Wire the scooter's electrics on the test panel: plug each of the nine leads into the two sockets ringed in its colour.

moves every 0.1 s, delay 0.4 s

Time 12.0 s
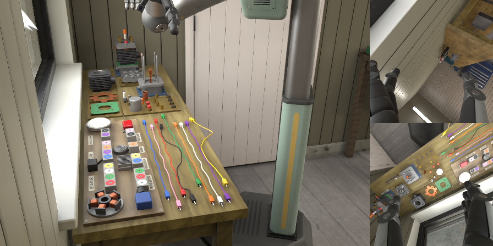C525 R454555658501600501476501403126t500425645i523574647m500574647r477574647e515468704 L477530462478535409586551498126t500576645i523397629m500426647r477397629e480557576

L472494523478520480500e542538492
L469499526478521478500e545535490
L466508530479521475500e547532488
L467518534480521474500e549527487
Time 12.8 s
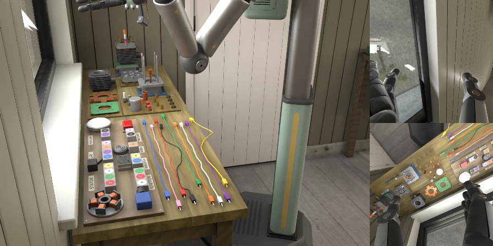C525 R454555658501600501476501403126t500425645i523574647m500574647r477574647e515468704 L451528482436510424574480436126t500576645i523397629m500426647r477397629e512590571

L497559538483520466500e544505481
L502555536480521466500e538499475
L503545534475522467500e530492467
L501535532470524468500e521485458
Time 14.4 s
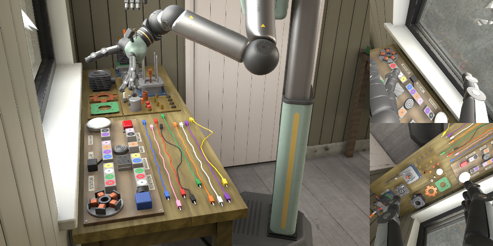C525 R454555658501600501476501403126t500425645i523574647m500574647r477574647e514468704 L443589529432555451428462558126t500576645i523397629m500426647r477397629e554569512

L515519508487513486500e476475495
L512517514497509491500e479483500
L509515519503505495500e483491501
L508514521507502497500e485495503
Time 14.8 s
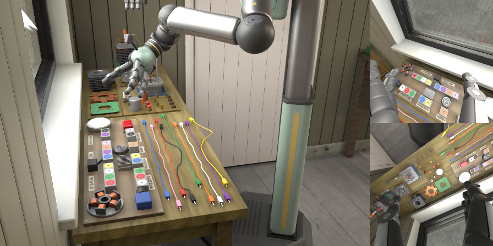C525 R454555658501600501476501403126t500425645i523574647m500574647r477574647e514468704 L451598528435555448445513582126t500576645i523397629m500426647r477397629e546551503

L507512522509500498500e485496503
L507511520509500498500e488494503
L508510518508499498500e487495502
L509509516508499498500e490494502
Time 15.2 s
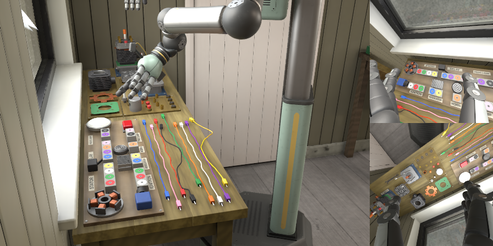C525 R454555658501600501476501403126t500425645i523574647m500574647r477574647e514468704 L455606533436560452461528588126t500576645i523397629m500426647r477397629e537542501

L509507513507498498500e490494501
L511508511506498498500e491494502
L511507509506498498500e493492501
L512507507505497498500e492495501
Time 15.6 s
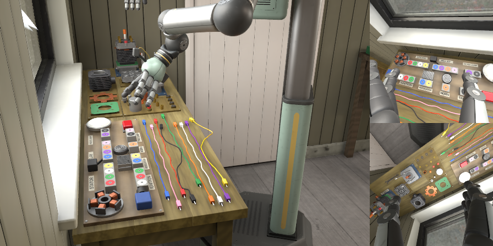C525 R454555658501600501476501403126t500425645i523574647m500574647r477574647e514468704 L458612541438567460461518590126t500576645i523397629m500426647r477397629e532541503

L512506505505496498500e492494501
L511506504505496498500e495493500
L512506502504496497500e496495500
L512505501504496497500e496494499
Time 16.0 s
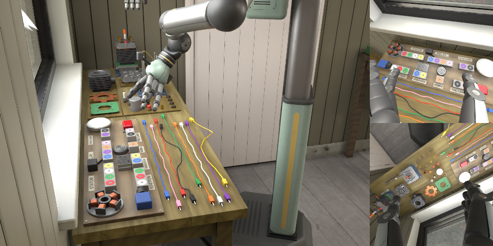C525 R454555658501600501476501403126t500425645i523574647m500574647r477574647e514468704 L462616546441573465459510591126t500576645i523397629m500426647r477397629e528538503

L512505501504496498500e497493500
L512505499503496498500e498494499
L512504499503496498500e499495501
L512503498503496498500e499494500
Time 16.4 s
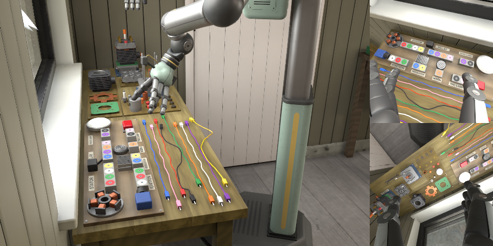C525 R454555658501600501476501403126t500425645i523574647m500574647r477574647e514468704 L467619547445577467454506588126t500576645i523397629m500426647r477397629e526535503

L512503498503495498500e498495500
L511503497502495498500e498496500
L511503498502496498500e500496500
L511503498502496498500e500497500
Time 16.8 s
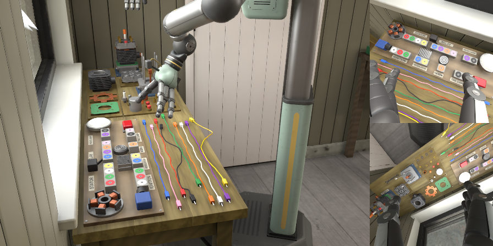C525 R454555658501600501476501403126t500425645i523574647m500574647r477574647e514468704 L472622546450580467449503586126t500576645i523397629m500426647r477397629e525532503

L511502497502496498500e500496500
L510502497502496499500e500496500
L509501498501496499500e499499500
L508501498501496498500e499499500
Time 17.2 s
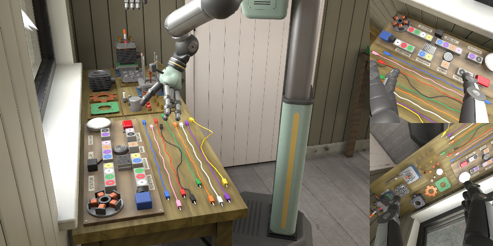C525 R454555658501600501476501403126t500425645i523574647m500574647r477574647e514468704 L476624545454583467443501582126t500576645i523397629m500426647r477397629e525530503

L508502498501496498500e499498500
L507502498501497499500e500498499
L508501498501498499500e502497500
L507500499501498500500e502498500
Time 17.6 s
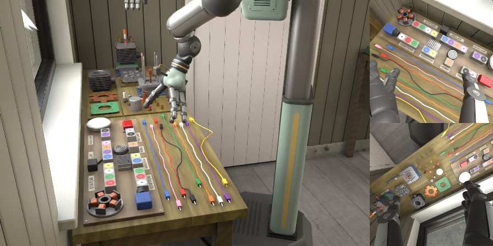C525 R454555658501600501476501403126t500425645i523574647m500574647r477574647e515468704 L480625543458584467438500579126t500576645i523397629m500426647r477397629e525528502

L506499499501498500500e501498500
L504500499500498499500e498500500
L503500500500498499500
L504500501
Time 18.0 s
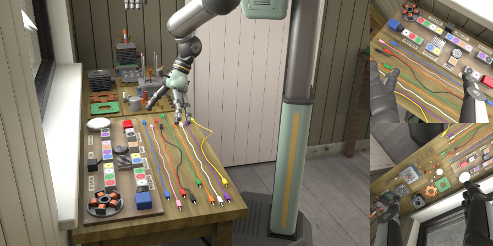C525 R454555658501600501476501403126t500425645i523574647m500574647r477574647e514468704 L483626542462586466434500576126t500576645i523397629m500426647r477397629e525527502

hold
hold
L502499500
hold
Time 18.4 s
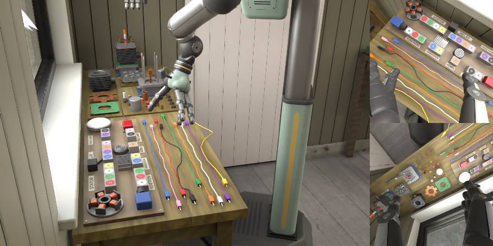C525 R454555658501600501476501403126t500425645i523574647m500574647r477574647e514468704 L485627541463587466432500573126t500576645i523397629m500426647r477397629e525527502

hold
hold
hold
hold
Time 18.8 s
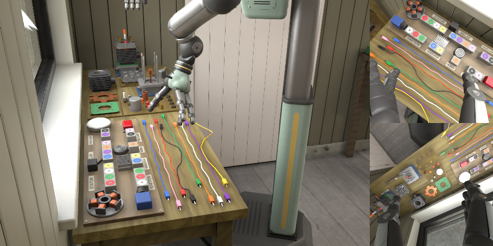C525 R454555658501600501476501403126t500425645i523574647m500574647r477574647e514468704 L485627541464587466432500573126t500576645i523397629m500426647r477397629e525527502

L502498502
hold
L502498502
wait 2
L501499501t500499500m500502500
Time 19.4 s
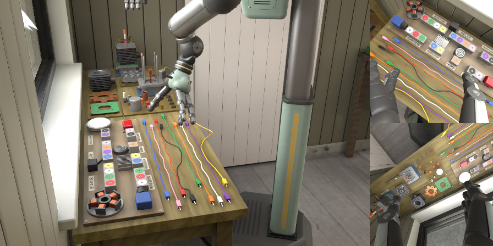C525 R454555658501600501476501403126t500425645i523574647m500574647r477574647e514468704 L485626541464587466432500573126t500576645i523397629m500426647r477397629e525527502

Lt500495500m500505500
Lt500492500m500508500
Lt500490500m500510500
Lt500489500m500511500
Lt500491500m500511500
Lt500492500m500511500
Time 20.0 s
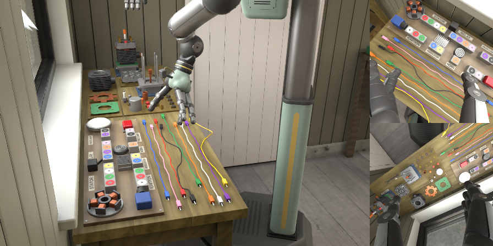C525 R454555658501600501476501403126t500425645i523574647m500574647r477574647e514468704 L485626541464587466432500573126t500573645i523397629m500430647r477397629e525527502

Lt500494500m500511500
Lt500494499m500511500
Lt500494499m500511500
Lt500493499m500511500
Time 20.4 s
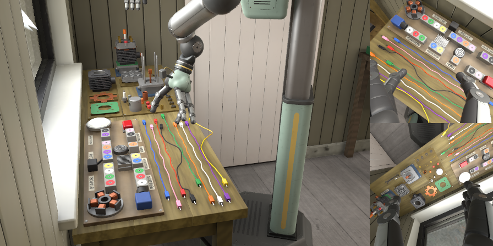C525 R454555658501600501476501403126t500425645i523574647m500574647r477574647e514468704 L485626541464587466432500573101t500561646i523397629m500442647r477397629e525527502

Lt500492500m500512500
Lt500491500m500512500
Lt500491500m500512500
Lt500491500m500512500
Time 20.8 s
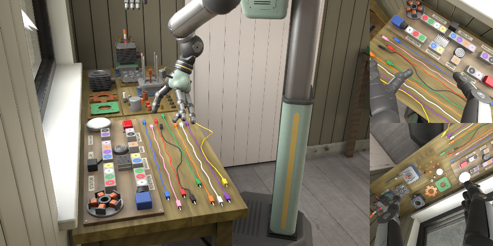C525 R454555658501600501476501403126t500425645i523574647m500574647r477574647e514468704 L485626541464587466432500573080t500554645i523397629m500457647r477397629e525527502

Lt500491500m500512500
Lt500491500m500512500
Lt500490500m500506500
Lt500489500m500505500
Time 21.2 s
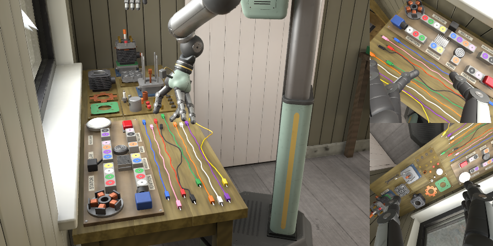C525 R454555658501600501476501403126t500425645i523574647m500574647r477574647e514468704 L485626541464587466432500573060t500546645i523397629m500468647r477397629e525527502

Lt500488500
Lt500488500
Lt500488500
Lt500494498i500501501m500510496r500501501
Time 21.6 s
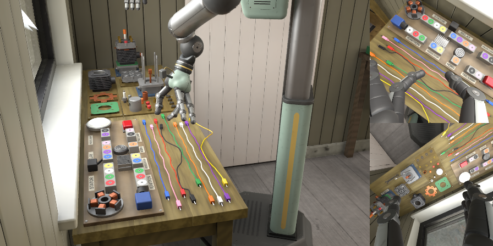C525 R454555658501600501476501403126t500425645i523574647m500574647r477574647e514468704 L485626541464587466432500573039t500537645i523397629m500480647r477397629e525527502

Lt500499500i500499500m500501500r500499500
Lt500498500m500499500
Lt500495499i500501501m500504499r500501501
Lt500487496i500504504m500517493r500504504
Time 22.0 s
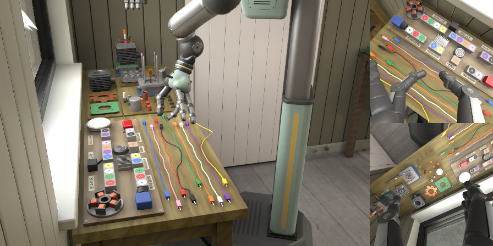C525 R454555658501600501476501403126t500425645i523574647m500574647r477574647e514468704 L485626541464587466432500573024t500524645i523397629m500482647r477397629e525527502

Lt500499500i500500499m500498500r500500499
Lt500501501m500493502
Lt500504502i500497498r500497498
hold
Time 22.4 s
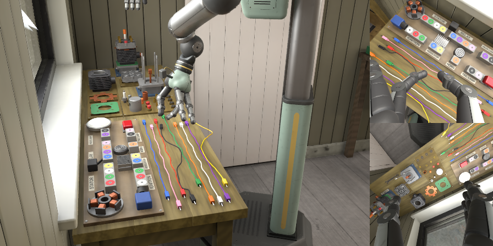C525 R454555658501600501476501403126t500425645i523574647m500574647r477574647e514468704 L485626541464587466432500573017t500521644i523398630m500486646r477398630e525527502

hold
hold
hold
L502501492501497500500
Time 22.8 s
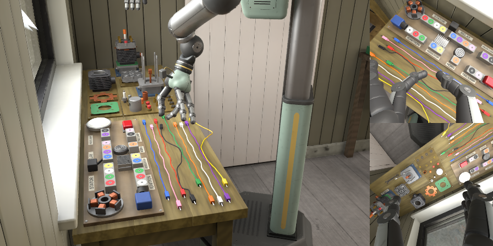C525 R454555658501600501476501403126t500425645i523574647m500574647r477574647e514468704 L485626541464587466432500573018t500519645i523398629m500484646r477398629e525527502

L504504482501494499500
L506507471502489499500
L507508464503484499500
L507510458504479498500
L507511457504476497500
L506511457505474497500
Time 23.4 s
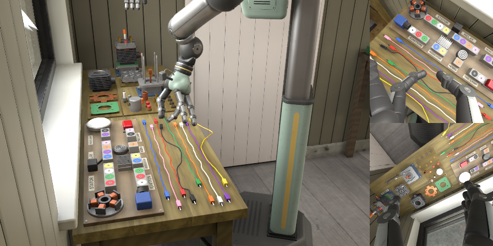C525 R454555658501600501476501403126t500425645i523574647m500574647r477574647e514468704 L486627537466587465429500570019t500519645i523397629m500482646r477397629e528524501

L507511456505472498500
L507512456505472499500
L508514457505474499500
L507516459505476500500
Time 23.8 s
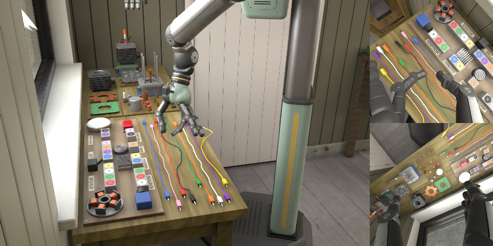C525 R454555658500600501476501403126t500425645i523574647m500574647r477574647e514468704 L489632520480590461411500546019t500519645i523397629m500482646r477397629e534519498

L507517461505478500500
L506518467504483500500
L505517474502487501500
L504514481501492501500
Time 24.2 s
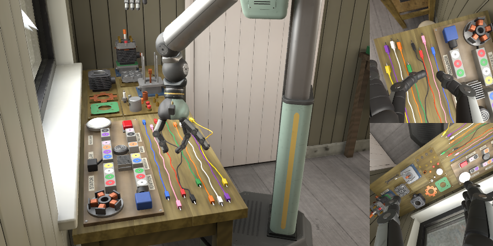C525 R454555658501600501476501403126t500425645i523574647m500574647r477574647e514468704 L492638501497593464400500507019t500519645i523397629m500482646r477397629e536516498

L504510487501496500500
L503505493
hold
hold
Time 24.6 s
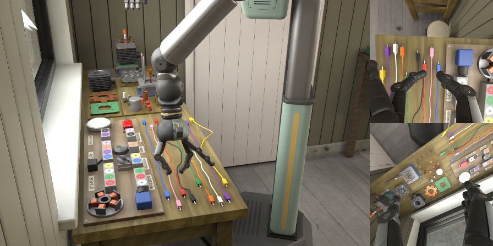C525 R454555658501600501476501403126t500425645i523574647m500574647r477574647e514468704 L494647486506595469402500480019t500519645i523397629m500482646r477397629e535519498

hold
L503503496493500499500
L504509492486499498500
L504514491482499496500
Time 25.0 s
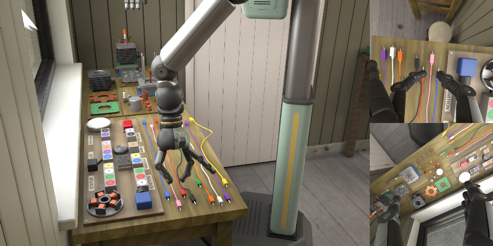C525 R454555658501600501476501403126t500425645i523574647m500574647r477574647e514468704 L495650482508595471403500476019t500519645i523397629m500482646r477397629e534520499

L504515490479500496500
L504518492480501496500e471536518
L503519496484500497500
L500516499490500499500
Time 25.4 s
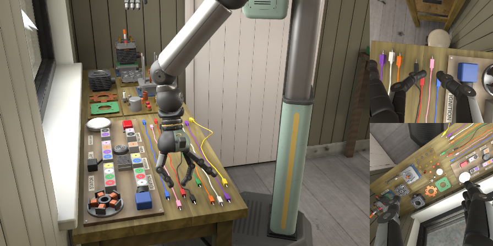C525 R454555658500600501476501403126t500425645i523574647m500574647r477574647e514468704 L496652479510590459403499476019t500519645i523397629m500482646r477397629e531524500

L503513500
L502507500
hold
L501499501
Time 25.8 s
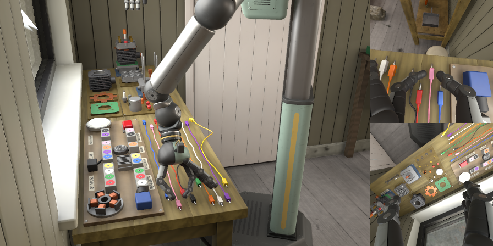C525 R454555658501600501476501403126t500425645i523574647m500574647r477574647e514468704 L496660476514576437403498476019t500519645i523397629m500482646r477397629e521537506

hold
hold
L501500501
L502502500
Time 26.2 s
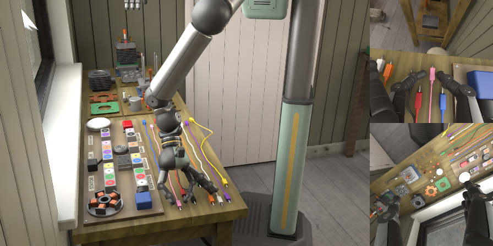C525 R454555658500600501476501403126t500425645i523574647m500574647r477574647e514468704 L497663476514575436403498477019t500519645i523397629m500482646r477397629e519541508

L502504500
L501504501
L501504501
L501499501
Lr500501501
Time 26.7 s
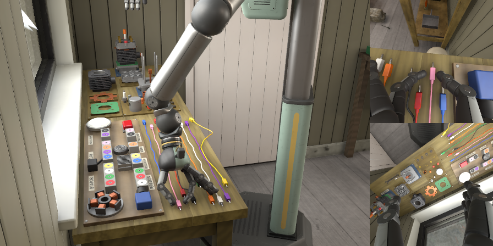C525 R454555658501600501476501403126t500425645i523574647m500574647r477574647e514468704 L497664476514575436403498477019t500519645i523397629m500482646r477397629e519542508

hold
hold
hold
hold
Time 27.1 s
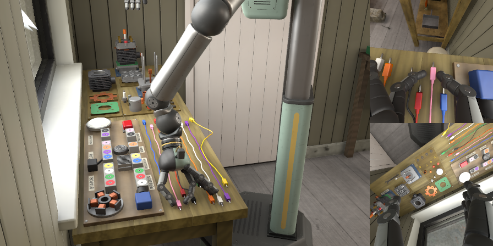C525 R454555658501600501476501403126t500425645i523574647m500574647r477574647e514468704 L497664476514575436403498477020t500520645i523397629m500482646r477397629e518542509

L501501501t500497500m500502500
L501503501t500495500m500504500
L501504501
Lt500495500m500505500
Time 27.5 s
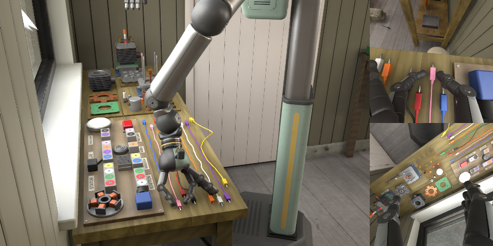C525 R454555658501600501476501403126t500425645i523574647m500574647r477574647e514468704 L497664476514575436403498477020t500520645i523397629m500482646r477397628e518542509

Lt500495500m500505500
Lt500494500m500505500
Lt500498500m500501500
Lt500488495i500503503m500515493r500504504
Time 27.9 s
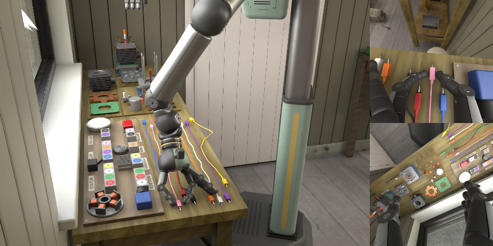C525 R454555659500600501476501403126t500425645i523574647m500574647r477574647e514468704 L496664476514575435403498477016t500518645i523397629m500485646r477396628e518543509

L503502501t500479490i500506505m500528484r500506505
L501494501t500471485m500536476
L498483501i500506505r500506505
L494468504503500501500t500474486i500506505r500506505
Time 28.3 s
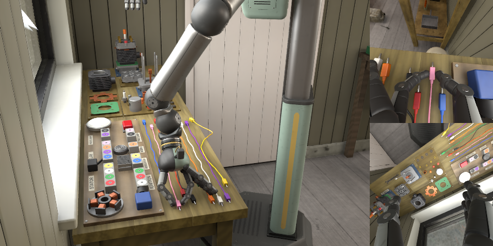C525 R454555658501600501476501403126t500425645i523574647m500574647r477574647e514468704 L496664476513575435403497477011t500517646i523397629m500489647r477396627e518542509

L491459511508500502500t500480490i500507505m500528484r500506505
L487460522512500503500t500484493i500507505m500522489r500506505
L483465534515500504500t500482491i500506504m500525486r500507505
L482475542518500504500t500479490i500506504m500529483r500507504
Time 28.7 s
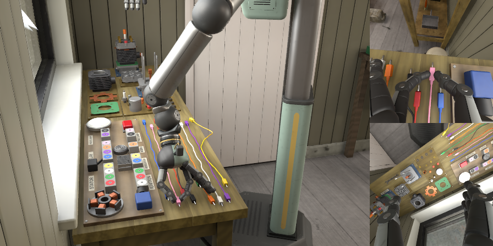C525 R454555658501600501476501403126t500425645i523574647m500574647r477574647e514468704 L495660476514576436403498477005t500514644i523403634m500491645r477401632e519540508

L482484545519500504500t500477488m500533479r500507504
L482489546520500504500t500475486m500535476r500507504
L483490544521500504500r500507504
L483491545522498505500r500507504
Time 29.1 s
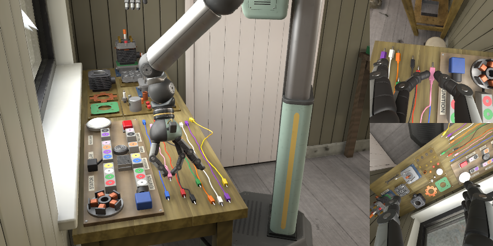C525 R455555658500600501476501403126t500425645i523574647m500574647r477574647e514468704 L489645487510587452403498477005t500514644i523411640m500491646r477408638e526527502

L484492544522496505500
L484493542522493506500
L483494541522491507500
L483496541522489507500
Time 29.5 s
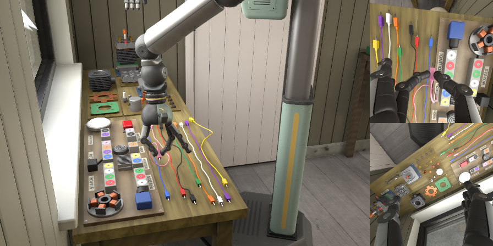C525 R454555658501600501476501403126t500425645i523574647m500574647r477574647e514468704 L480640507504598481403499476005t500513644i523415642m500491645r477417643e530522500

L484497542521487508500
L485498541520486509500
L485499541519485510500
L484500542517485510500
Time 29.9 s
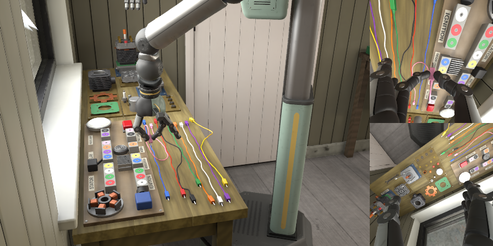C525 R454555658501600501476501403126t500425645i523574647m500574647r477574647e514468704 L472638526495599513407500465005t500513644i523415642m500491645r477420644e532520499

L483500544517485511500
L484501545516485512500
L483502545514485512500
L483504543511487511500
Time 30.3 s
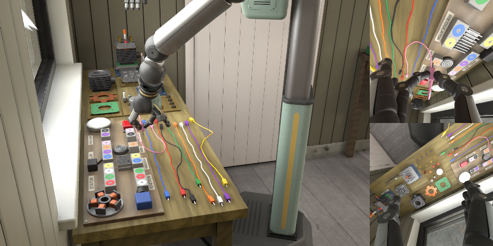C525 R454555658501600501476501403126t500425645i523574647m500574647r477574647e514468704 L465638545478590537416501446005t500513644i523415642m500491645r477420645e534519499

L485508540509489510500
L489515531507492507500e480527512
L493522521504495505500
L496521510502497503500t500478489m500533479r500502500
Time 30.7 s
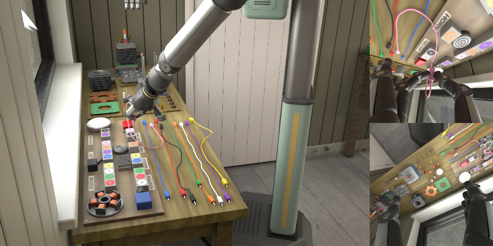C525 R454555658501600501476501403126t500425645i523574647m500574647r477574647e514468704 L456638564455575548429502430005t500513644i523415642m500491645r477420645e531524500

L501518504t500482492m500528484
L501510501t500487495i500501500m500521490r500503501
Lt500489496m500517492
hold
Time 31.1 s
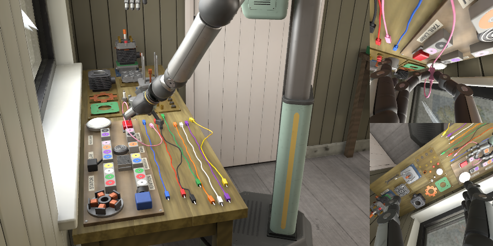C525 R454555658501600501476501403126t500425645i523574647m500574647r477574647e514468704 L451645576443566549436502423005t500513644i523415642m500491645r477420645e523535504

Li500502501
Li500503501r500499500
L502501501501500499500
L502503502503500497500
